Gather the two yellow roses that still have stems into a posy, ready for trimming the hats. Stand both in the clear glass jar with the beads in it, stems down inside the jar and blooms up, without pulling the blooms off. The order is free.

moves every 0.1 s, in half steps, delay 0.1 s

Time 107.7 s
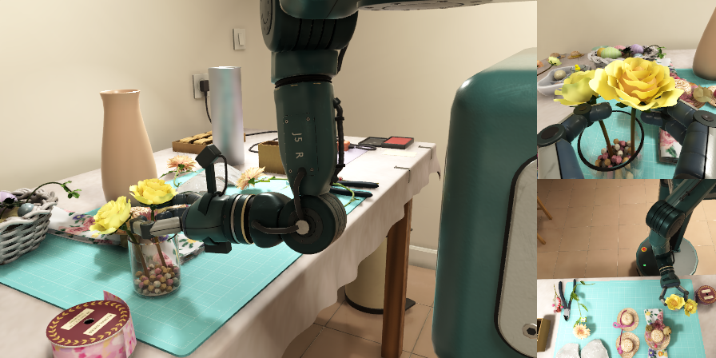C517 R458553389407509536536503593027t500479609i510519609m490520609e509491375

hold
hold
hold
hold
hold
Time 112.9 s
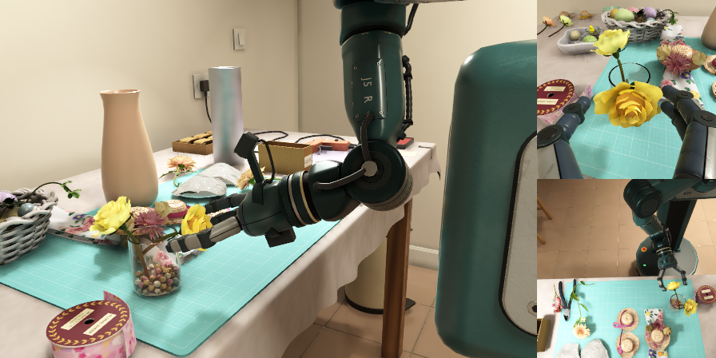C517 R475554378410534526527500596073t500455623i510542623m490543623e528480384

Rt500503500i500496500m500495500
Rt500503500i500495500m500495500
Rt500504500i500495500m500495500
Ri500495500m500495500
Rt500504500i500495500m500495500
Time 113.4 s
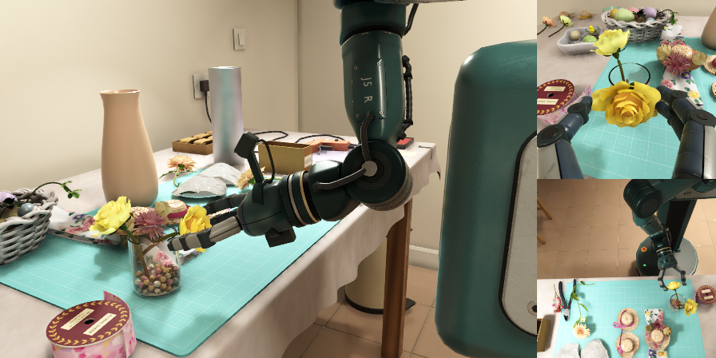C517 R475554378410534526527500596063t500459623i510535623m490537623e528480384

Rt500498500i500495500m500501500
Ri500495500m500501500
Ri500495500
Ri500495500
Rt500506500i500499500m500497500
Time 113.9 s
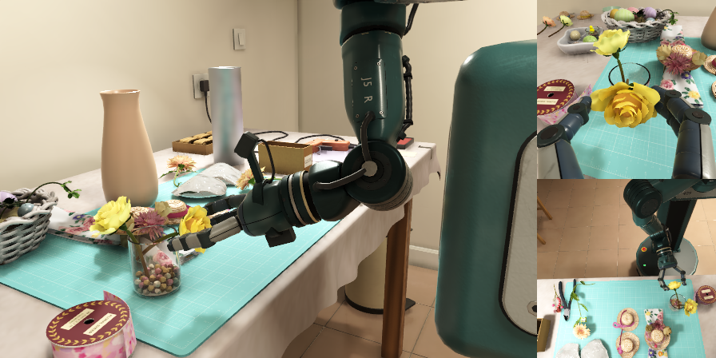C517 R475554378410534526527500596061t500458623i510529623m490536623e528480384

Rt500508500i500499500m500496500
hold
Ri500495499m500496500
hold
hold
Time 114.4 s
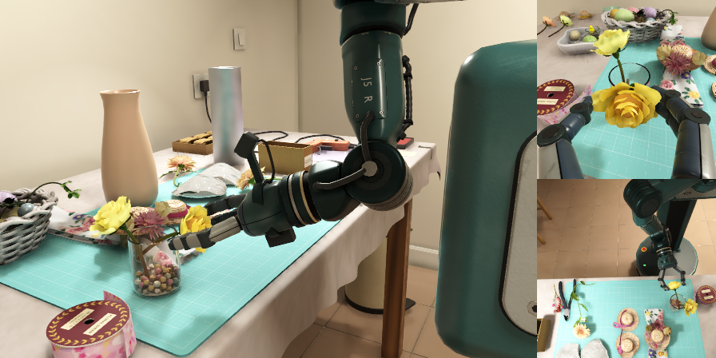C517 R475554378410534526527500596058t500461623i510530624m490535623e528480384

hold
R500490502499504485500
R499482504498510469500
R498478502497510465500
R496478501495506464500
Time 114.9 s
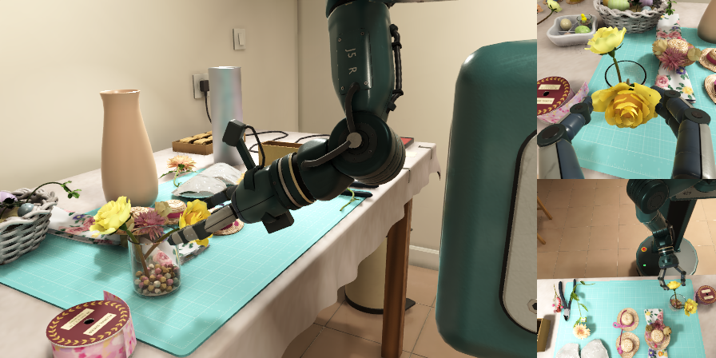C517 R475551379417548529531497595057t500461623i510529623m490535623e524472383

R495480505491502463500
R494482507491502463500
R493484507489500463500
R489486506487498465500
R486486507487498465500
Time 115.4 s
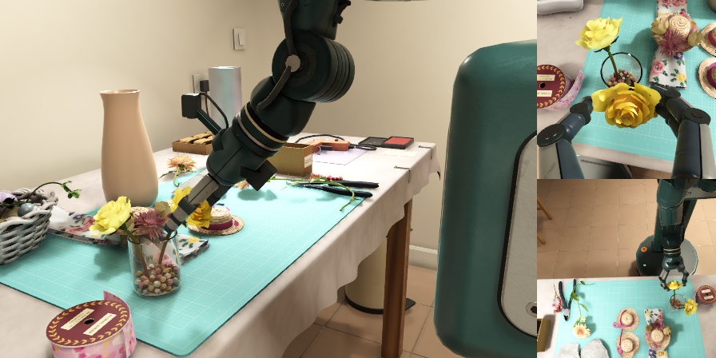C517 R474547381439575524531495595057t500461623i510529623m490535623e509449372

R486488507489498465500
R491496506490498469500
R493504505492498478500
R497504504497500487500
Rt500505499i500497499m500496499
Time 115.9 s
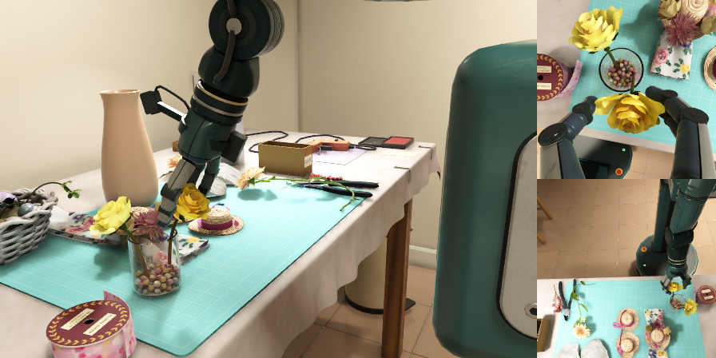C517 R471547382460591515528496596051t500464623i510525623m490533623e500439363

Rm500495499
Ri500497500
Rt500504500i500497500m500495500
hold
Rm500495500
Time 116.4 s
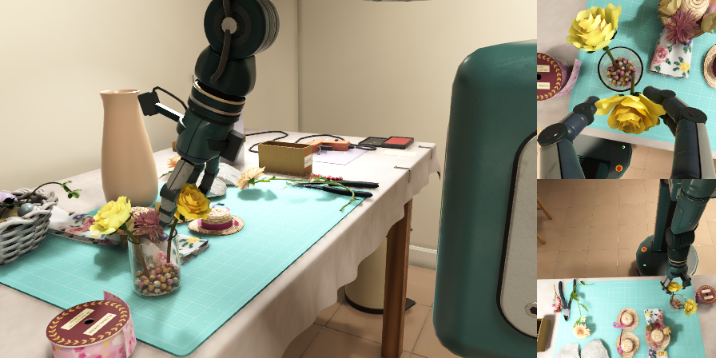C517 R471547382462591515528496596048t500465622i510523622m490532623e499439362

Rt500505500
hold
hold
hold
hold
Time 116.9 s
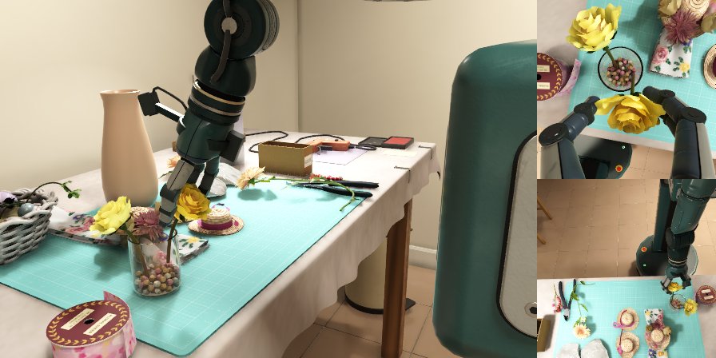C517 R471547382462591515528496596048t500466622i510523622m490532623e499439362

hold
hold
R502498500
hold
hold
hold
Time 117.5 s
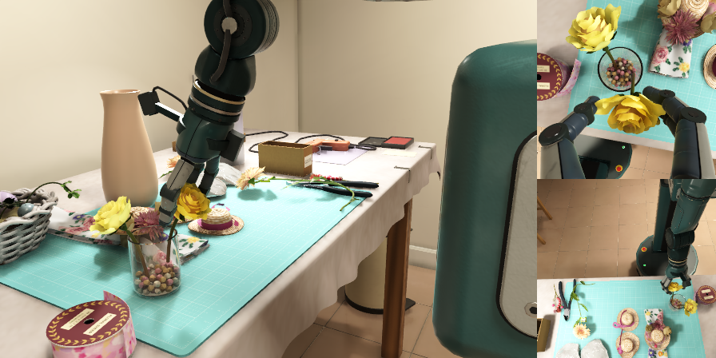C517 R471547382462591515528496596048t500466622i510523622m490532623e499439362

hold
hold
hold
hold
hold
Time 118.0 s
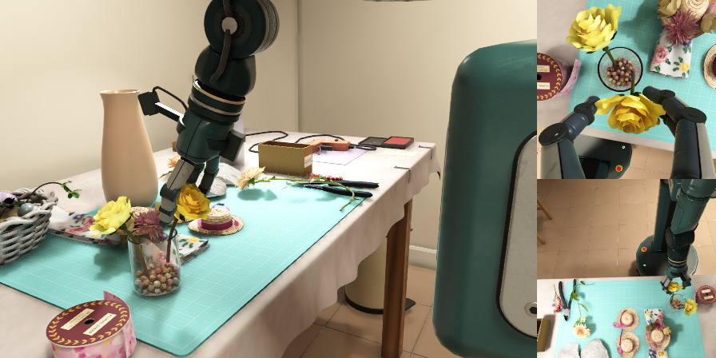C517 R471547382462591515528496596048t500466622i510523622m490532623e499439362

hold
hold
hold
hold
hold
hold
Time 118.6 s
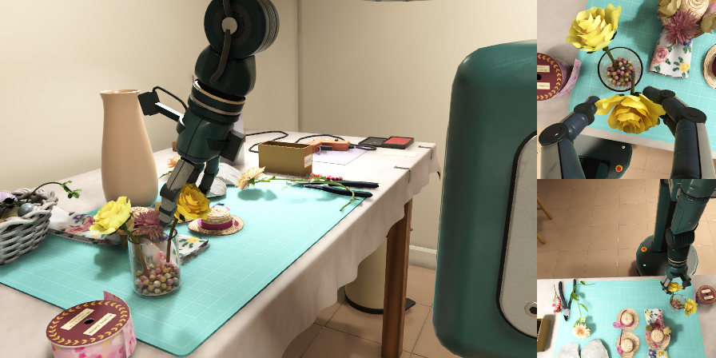C517 R471547382462591515528496596048t500466622i510523622m490532623e499439362

hold
hold
hold
hold
hold
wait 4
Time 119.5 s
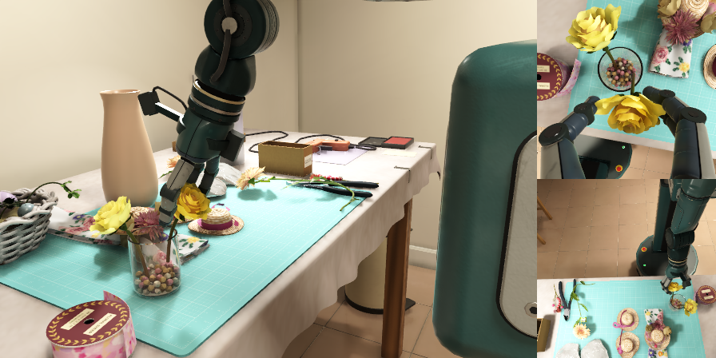C517 R471547382462591515528496596048t500466622i510523622m490532623e499439362

hold
hold
hold
hold
hold
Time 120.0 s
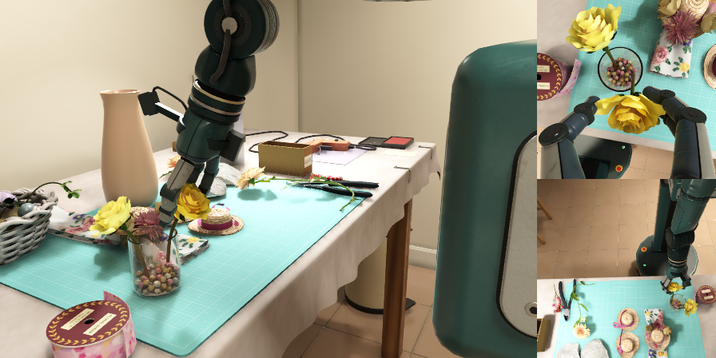C517 R471547382462591515528496596048t500466622i510523622m490532623e499439362

hold
hold
hold
hold
hold
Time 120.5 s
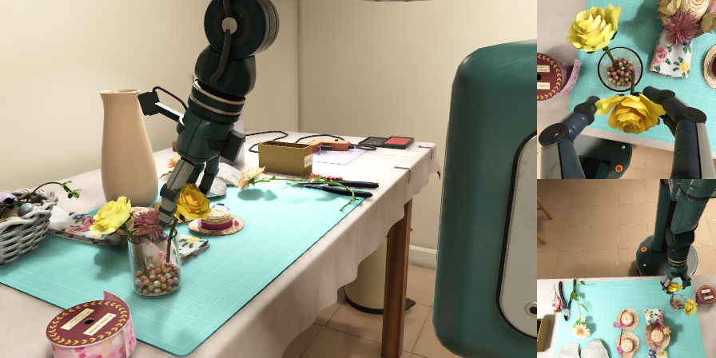C517 R471547382462591515528496596048t500466622i510523622m490532623e499439362

hold
hold
hold
hold
hold
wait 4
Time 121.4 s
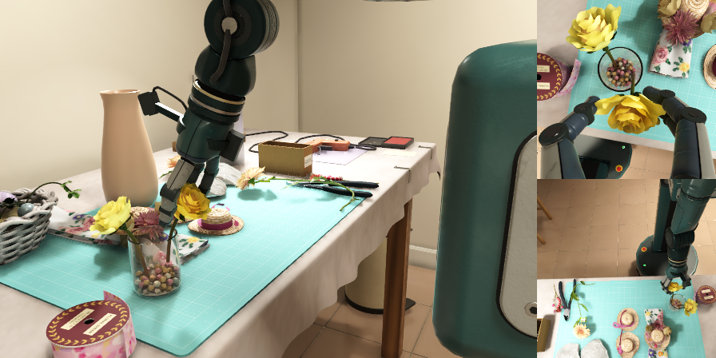C517 R471547382462591515528496596048t500466622i510523622m490532623e499439362

hold
hold
hold
hold
hold
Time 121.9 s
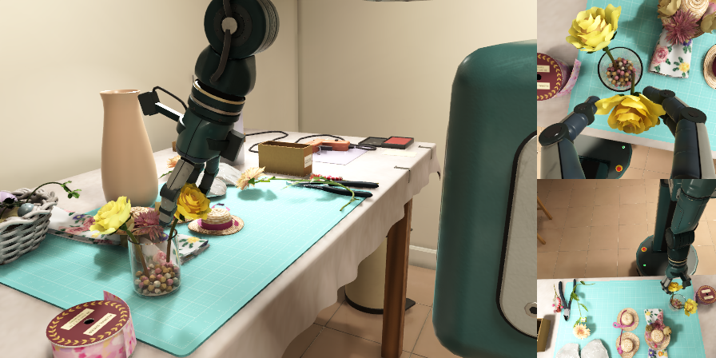C517 R471547382462591515528496596048t500466622i510523622m490532623e499439362

hold
hold
hold
hold
hold
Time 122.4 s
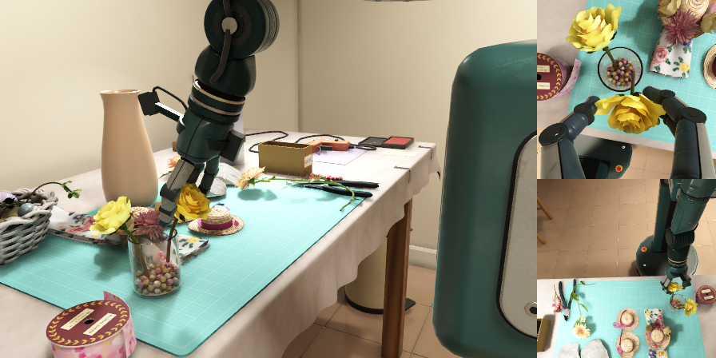C517 R471547382462591515528496596048t500466622i510523622m490532623e499439362

hold
hold
hold
hold
hold
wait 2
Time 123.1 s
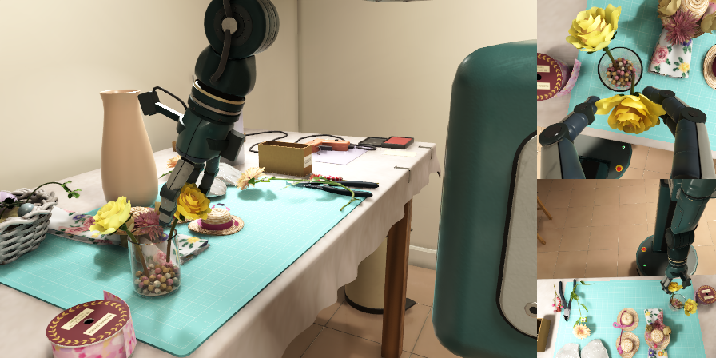C517 R471547382462591515528496596048t500466622i510523622m490532623e499439362

hold
hold
hold
hold
hold
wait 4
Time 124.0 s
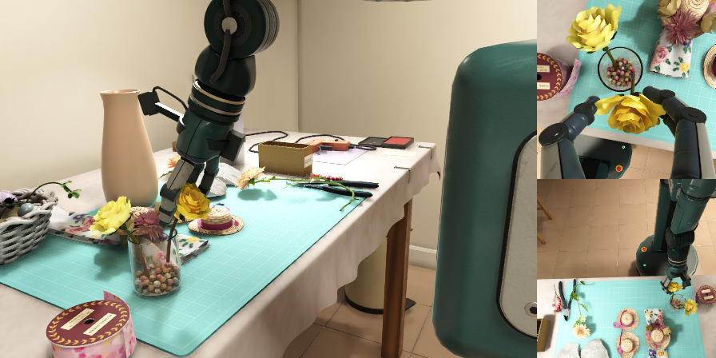C517 R471547382462591515528496596048t500466622i510523622m490532623e499439362

hold
hold
hold
hold
hold
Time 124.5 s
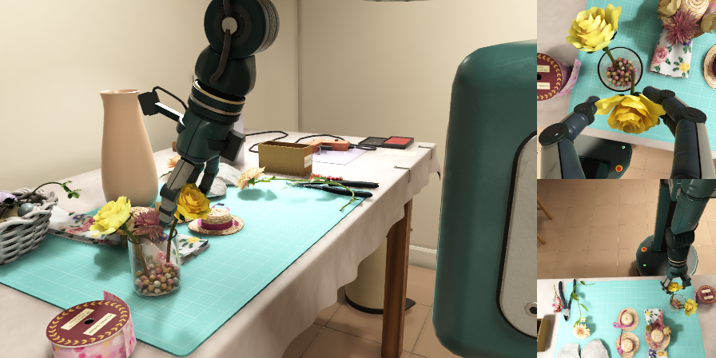C517 R471547382462591515528496596048t500466622i510523622m490532623e499439362

R503494496498500498500
R501488494497500495500
R500488492497500493500
R498492487497500493500
R498496487
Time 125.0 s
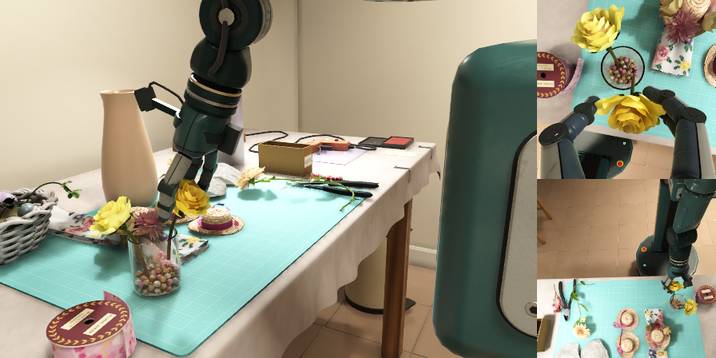C517 R471545381464592514528496596048t500466622i510523622m490532623e499437360

R498502489
R499506494
R500508498
R500508502
R500508502
